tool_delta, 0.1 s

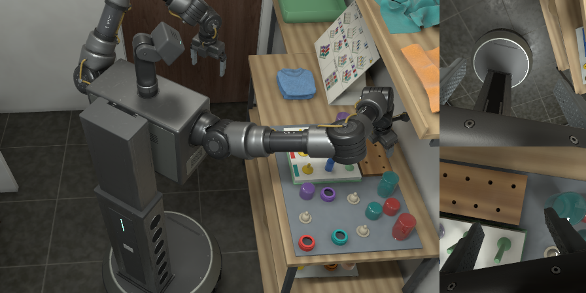R 598 1277 1092, 30 94 15, 45 0 -90, 76. L -17 1172 1376, 0 100 0, 85 0 -52, 110. Base. Camera 1458, 2 76 64, 100 -2 0

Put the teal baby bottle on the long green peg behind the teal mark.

R496545517499484500500 L500500500 B500500500
